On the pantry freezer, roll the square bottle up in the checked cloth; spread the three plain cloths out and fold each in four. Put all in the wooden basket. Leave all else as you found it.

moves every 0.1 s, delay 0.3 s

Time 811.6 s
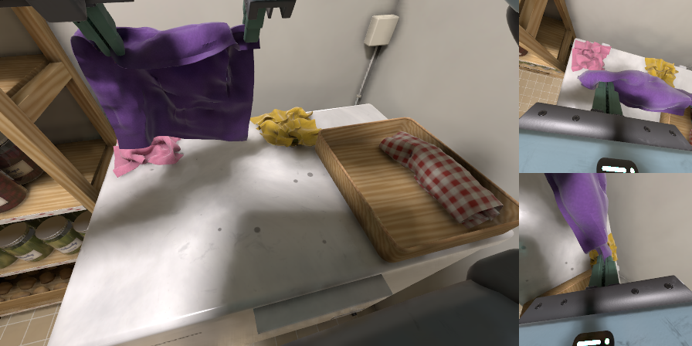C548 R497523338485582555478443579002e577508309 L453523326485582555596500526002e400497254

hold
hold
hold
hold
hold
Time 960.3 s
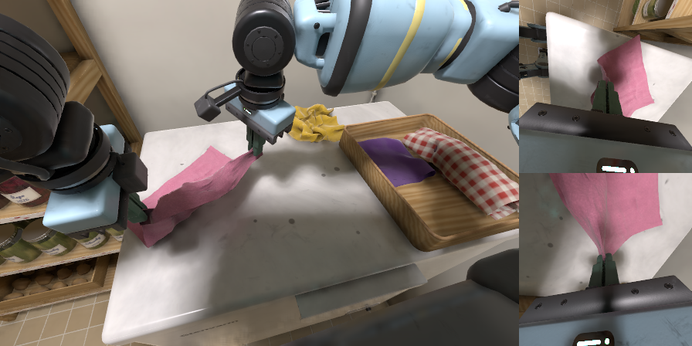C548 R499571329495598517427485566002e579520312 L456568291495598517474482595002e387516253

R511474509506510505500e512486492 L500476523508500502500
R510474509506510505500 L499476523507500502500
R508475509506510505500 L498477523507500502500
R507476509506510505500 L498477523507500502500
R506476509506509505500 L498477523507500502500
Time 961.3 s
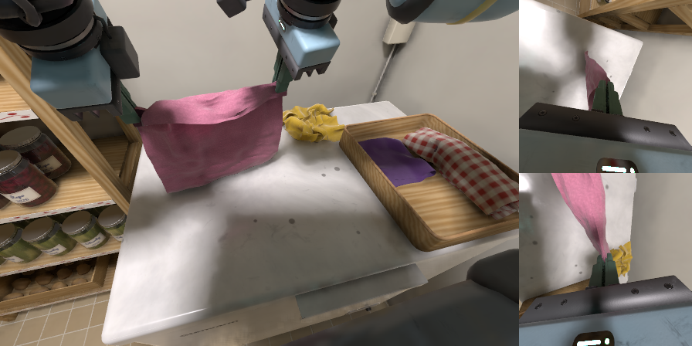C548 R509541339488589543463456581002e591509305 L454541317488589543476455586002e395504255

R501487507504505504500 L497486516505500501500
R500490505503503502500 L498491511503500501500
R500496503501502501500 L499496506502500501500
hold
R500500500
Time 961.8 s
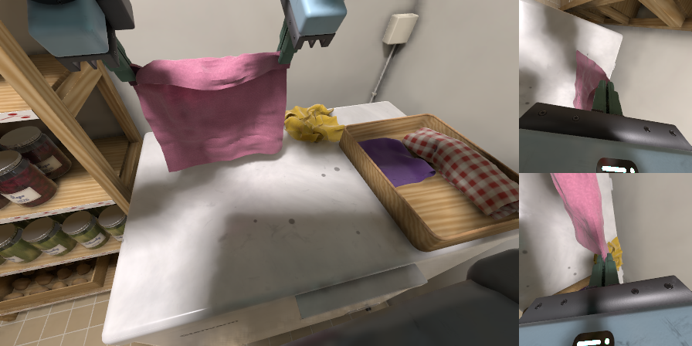C548 R510533344486585551476447581002e593506303 L453532327486585551477447581002e399501256

hold
hold
hold
hold
hold
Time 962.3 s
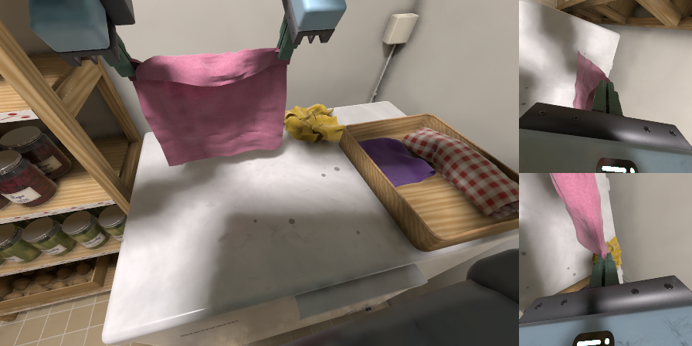C548 R510531345486584552478446581002e592505303 L452531329485584553478445581002e400500256

hold
hold
hold
hold
hold
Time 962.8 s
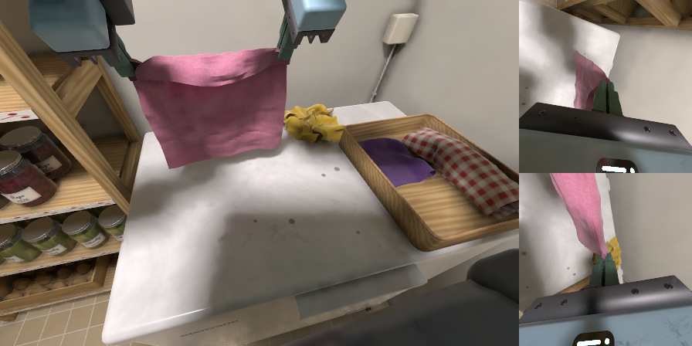C548 R510531345486584552477446581002e592505303 L452531329485584553478445581002e400500256

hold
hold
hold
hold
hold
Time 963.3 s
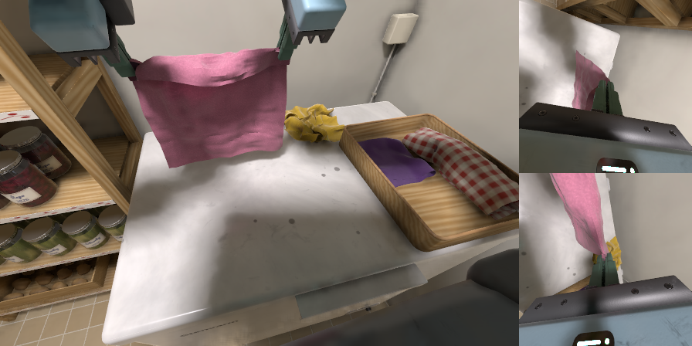C548 R510532345486584552477446581002e592505303 L452531329485584553478445581002e400500256

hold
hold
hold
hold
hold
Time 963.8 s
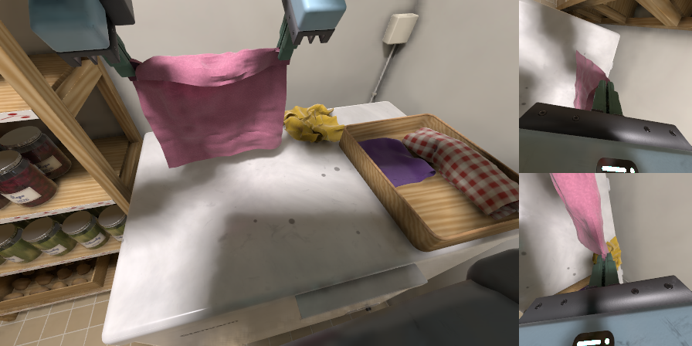C548 R510532345486584552477446581002e592505303 L452531329485584553478445581002e400500256

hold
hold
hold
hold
R499504503 L499504503499500500500
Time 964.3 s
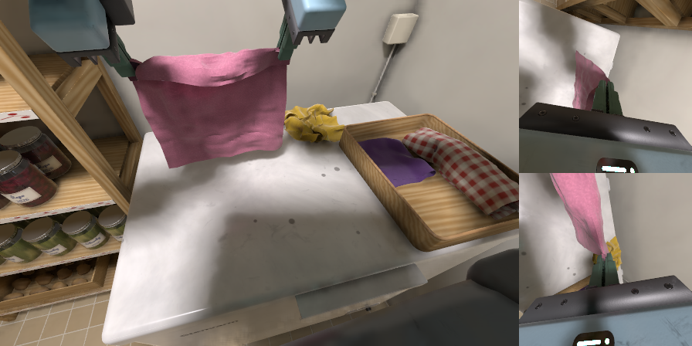C548 R510532345486584552477446581002e592505303 L452531329485584553478445581002e400500256

R498509506499500500500 L498510506498500499500
R498516507498500499500 L498518506497500499500
R499520504498500499500 L498523503497500499500
R501522496497500500500 L501524496497500499500
R503521489497500500500 L503522490497500499500
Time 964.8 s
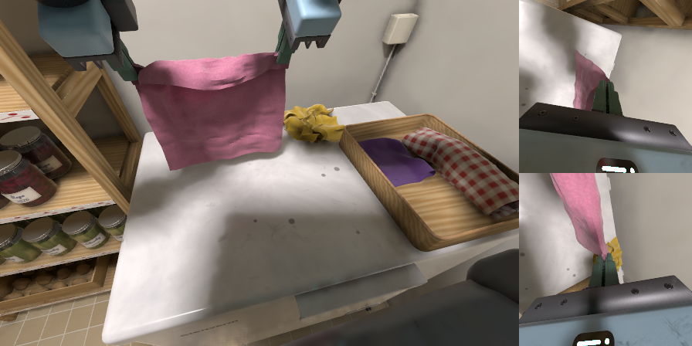C548 R510534346486585551477447582002e592506304 L452534330486585551477447582002e400502257

R504520485497500499500e506506500 L504520485497500499500
R504519484497500499500e505503499 L504519483497500499500
R504519483496500499500e506504499 L504518483497500499500
R505519483495500499500 L505518483496500499500
R505519482495500499500 L505519482495500499500e497503499
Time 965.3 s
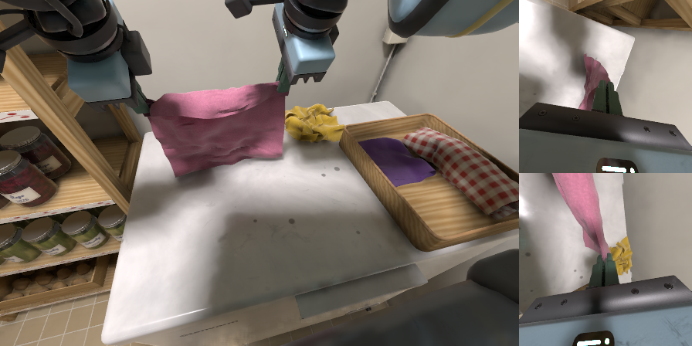C548 R511546342487587547476451584002e593511305 L453546326488588546476452585002e397507258

R505517481496500499500 L505518481496500499500
R505517481496500499500 L505517480496500499500
R505517481496500499500 L505517481496500499500
R505517481496500498500 L505516482495500499500
R505517481495500498500 L505516481495500499500
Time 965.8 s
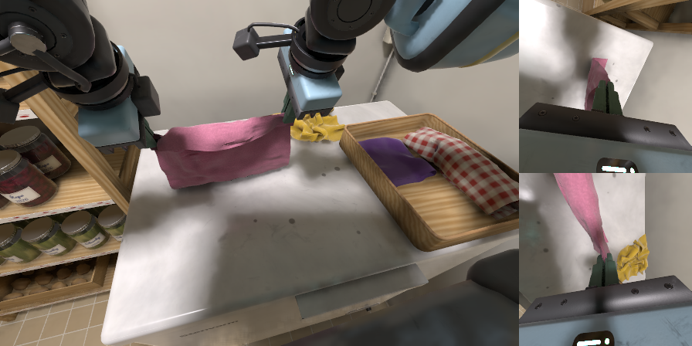C548 R513555333489591541476458587002e597513305 L456554317489591541476458587002e395509257

R505517481494500499500 L505517480495500498500
R505517481494500499500e504502499 L506517480494500498500
R505517481495500499500e504502499 L506517481494500499500
R505516481495500498500 L505517481495500499500
R505517480494500498500 L505517480494500498500
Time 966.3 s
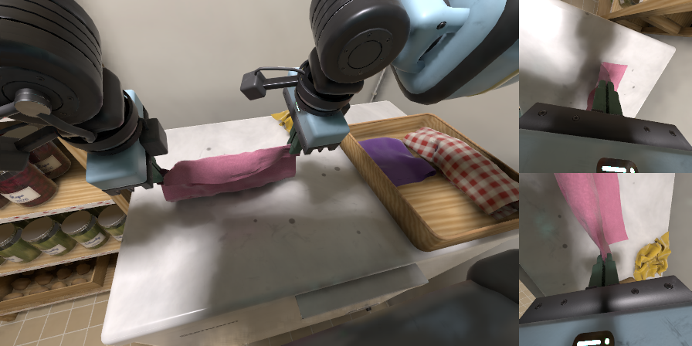C548 R516564323491594533475466591002e599517305 L458564306491594533475466591002e393513257

R505516479494500498500 L505515480494500498500
R505516479494500499500 L506515479494500498500e500503501
R505515479493500499500 L506515478494500499500e500504502
R506515479493500498500 L506514479493500499500e500507503
R506514479493500498500 L506514479493500498500e498508502
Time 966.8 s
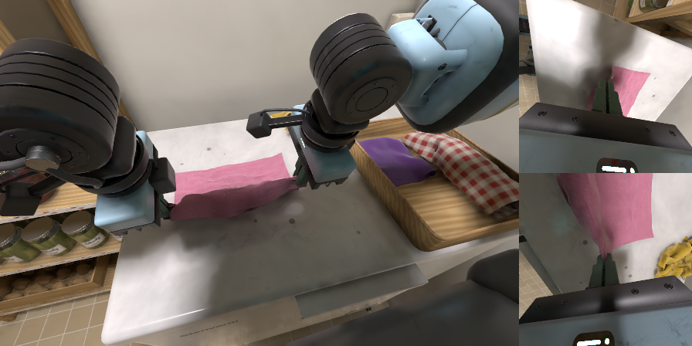C548 R520574310494597522474477594002e600520306 L462574294495598521474478594002e392517258

R505515479492500498500 L505515478492500498500e499507502
R505516479492500498500 L505516479492500498500
R505518480492499498500 L505517481492500498500
R505518484493499498500 L505518483493500498500
R502518492495500499500 L503519491496500498500
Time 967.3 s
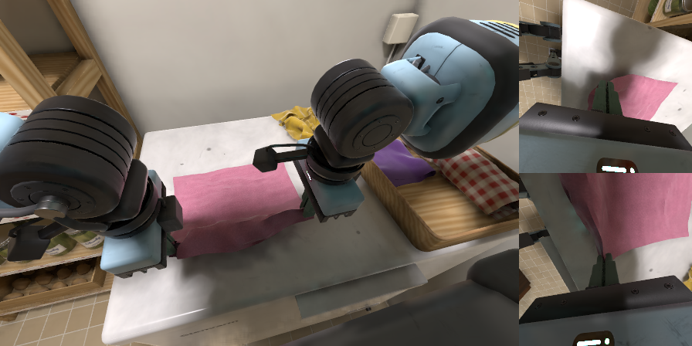C548 R523583299498600509474491596002e601523306 L465582283498600508473491596002e392520260

R500519499 L500519499498500499500
R499516503 L499515504
R499510504 L499510505
R499504503
R500501501 L500501501
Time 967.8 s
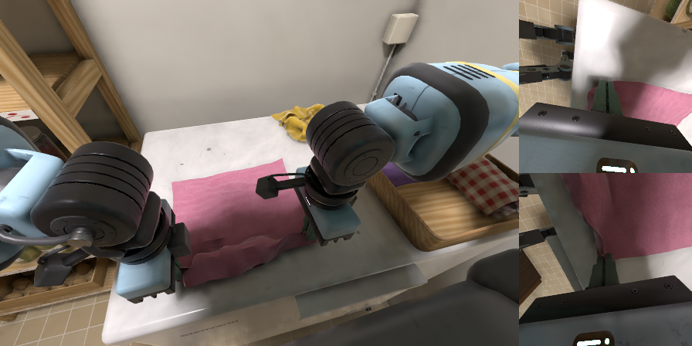C548 R524592294500600500473500596002e601530308 L467591277500600500473500596002e392527261

hold
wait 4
R500502500 L500502500
R500505501501500499500 L500505500
R500505501 L500505500
R500503500500500500511 L500503499501500500511
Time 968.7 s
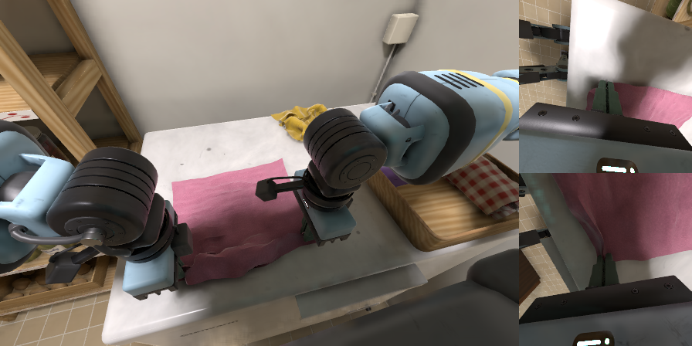C548 R524595295500600500473500596002e601531308 L466594278500600500473500596002e392529262

R501502496 L500501497
R502501494500500500510 L501501494500500500513
R502500495 L501500495
R501500496500501500505e500495500 L500500496500501500505
R501500497e500495499 L500500497
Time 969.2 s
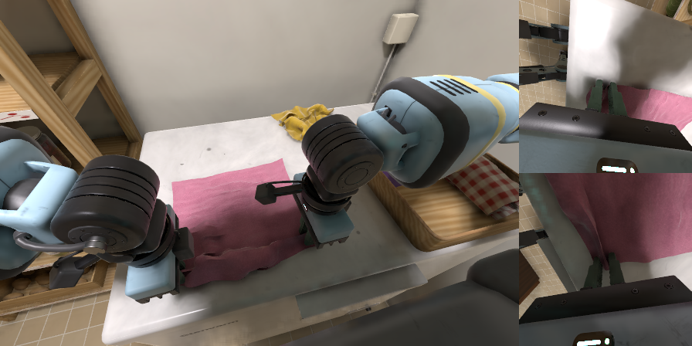C548 R524596294500600500473500596013e600532308 L466596278500600500473500596013e392530262

R501499497500500500506e501499500 L500500497500500500506
R502500497 L501500497
R502500497500500500505 L500500497500500500505
R501500497 L500500497
R501500497500500500506 L500500497500500500506
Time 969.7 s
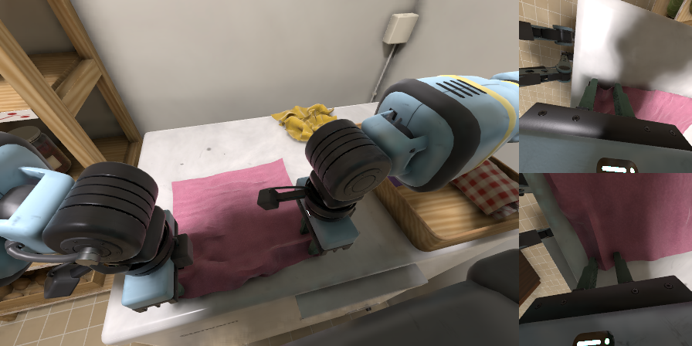C548 R525596292500600501474499596030e600531308 L467596276500600500474500597030e392530262

R501500497 L501500497
R501500498500500500505 L501500497500500500505
R501500497 L500500497
R501500497 L500500497
hold
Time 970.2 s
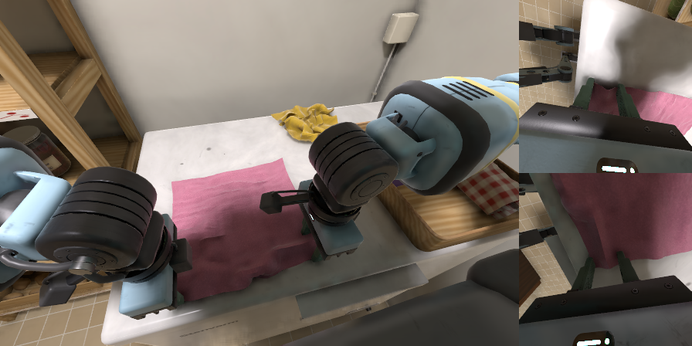C548 R526596290500600501474499596041e601531308 L467596274500600500474500596041e392530262

L500500499
hold
hold
R501494500e500500501 L500494500e501492500
R501486501 L500487501
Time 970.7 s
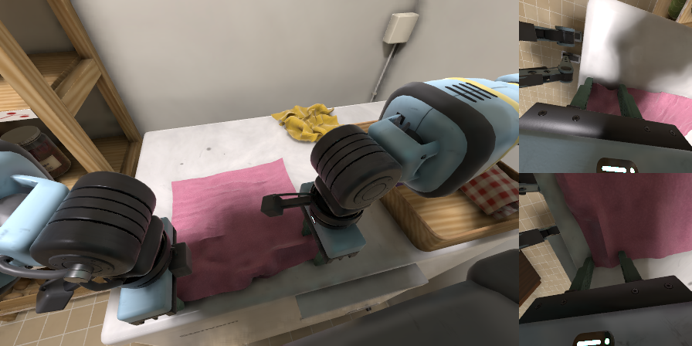C548 R526596289500600501474499596046e601531308 L467596273500600500474500596046e392530262

R500480502499499500500e502486497 L499480503499499501500e500494498
R499476504499499500504 L498477506499499501504e500487497
R496478510 L498479512
R494483517500500500505 L499483519
R493489521 L499489523
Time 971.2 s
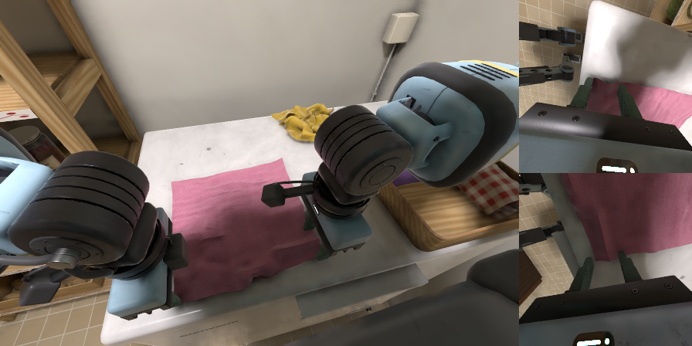C548 R527589290500600500473500596046e602528307 L467589273500600500473500596046e392526261

R492491523 L498491525500500500504
R491493524 L499493526
R491494524500500500503 L499494526
R492495522 L499495524
R492496520 L499496521
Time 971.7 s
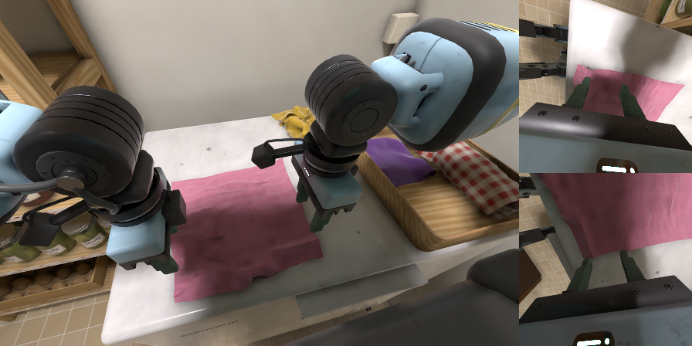C548 R523582300501600500473501596051e600524307 L466582285500600500473500596054e393522261

R494497516 L499497516
R496498511 L499498512
R498498505 L500499506
R499499501
L500500500
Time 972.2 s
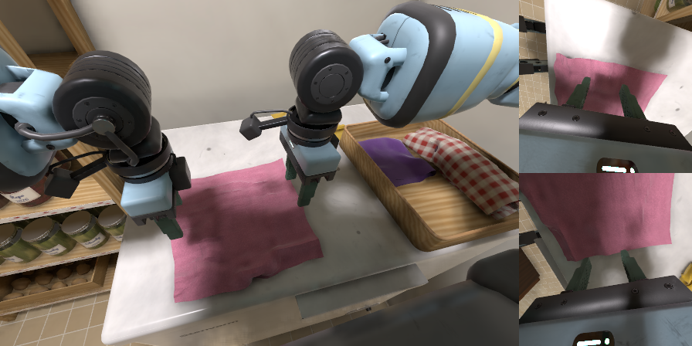C548 R519580310501600499473501596054e596525309 L465579295500600499473500596054e396523263

hold
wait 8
R500505501 L499504501
R499510502500500500497e500502501 L499509501500500500497e500501500
R498515503e500503501 L499515502
R497518503 L499517503
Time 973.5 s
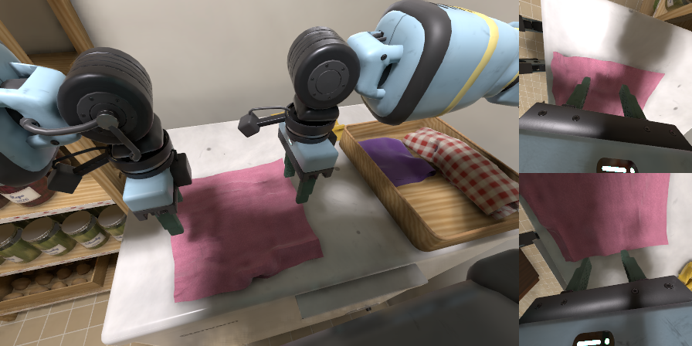C548 R518579312501600500473501596054e596524309 L465579297500600500473500596054e396523264

R497519503 L498519503
R498518504501501501497 L497518504500500500497
R498518503 L498517503
R498516503 L498515502
R498512502 L499512501
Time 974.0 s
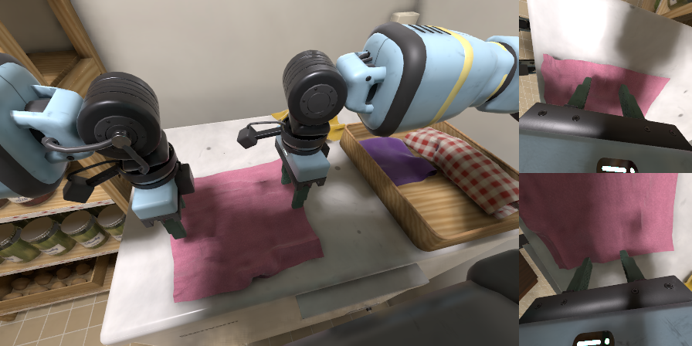C548 R517585313501600499473501596051e594527310 L465585298500600500473500596051e396526264

R499508501 L499508502
R500504501 L500504501
hold
R500500500
hold
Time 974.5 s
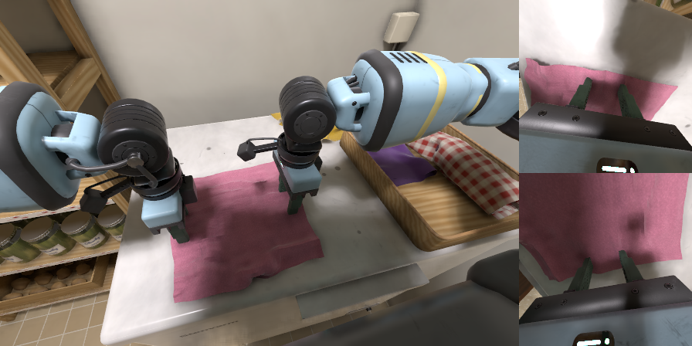C548 R516594314500600500474500596048e594531311 L463594299499600499473500596048e396530265

hold
R500502500 L500501500501501499500
R500503500 L500503500
R500504499499499499500 L500504500
R500504500 L500504500
R500504500500500500500 L500504501500500500497
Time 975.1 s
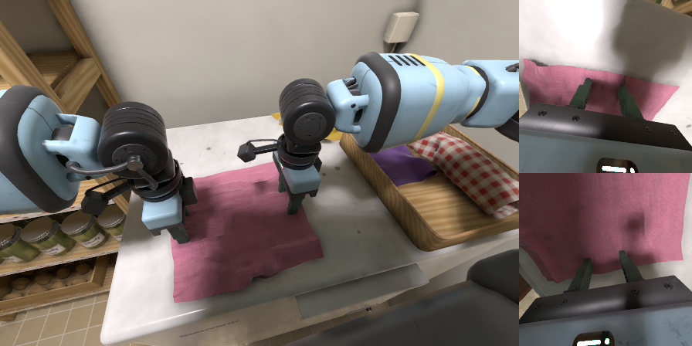C548 R516595314500600500473500596048e594531311 L463594299500600500474500596048e395531265

R500504500500501500497 L500504500500500500509
R500505500
R500504500500500500500
L499504501
hold
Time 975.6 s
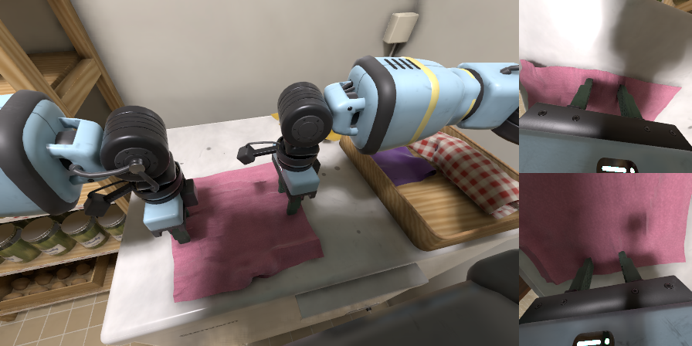C547 R516596314500600500473500596045e593532311 L464595300500600500474500597046e395531265

hold
R500504500500500500503
hold
hold
R500504500500500501497
hold
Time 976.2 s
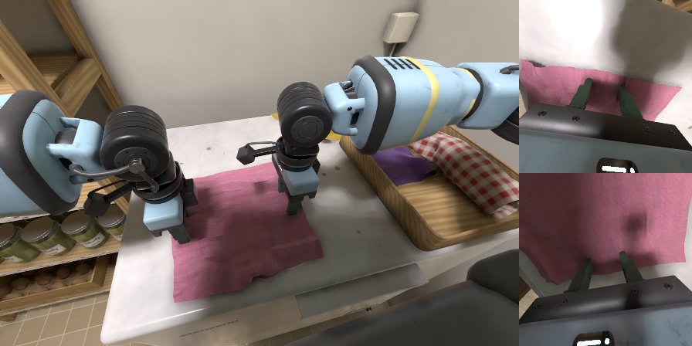C547 R516596314501600500473500596048e593532311 L464595300501600500474500597047e395532265

R500504501499500501497 L499504500500499501495
hold
hold
hold
R501504500500500500495 L499504501500500500495
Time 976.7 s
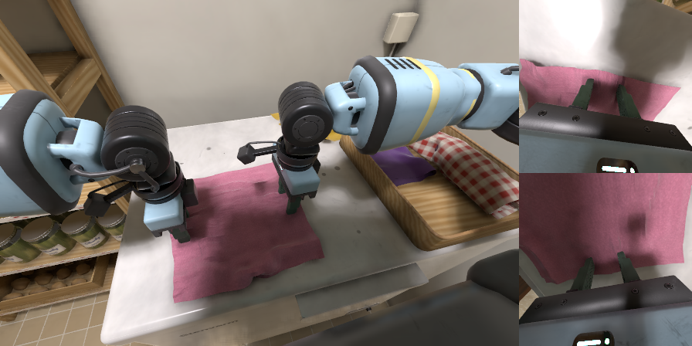C547 R516596314500600499473501596042e593532311 L463595300500600500473500596042e395531265

hold
R500504500500500500495 L499504501500500500495
hold
R500504501500500500495 L500504500500500500495
hold
R501504501500501500495 L500504501500500500495
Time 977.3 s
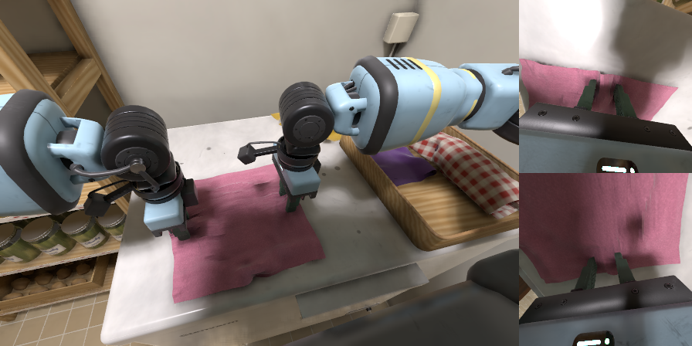C547 R516596314499600500473500596033e594532311 L463595300500600500473500596033e396531265

hold
R500504500500500500495 L499504500500500500495
hold
R500505500500500500494 L499504501500500500495
hold
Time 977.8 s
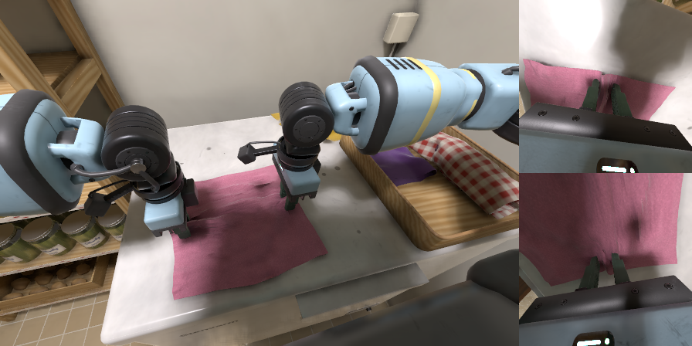C547 R516596314499600500473500596023e594532311 L464595300500600500473500596023e396531265

R501504501499500500494 L499504501500500500494
hold
R500504500500500500497 L499504500500500500497
hold
L499504501500500501497
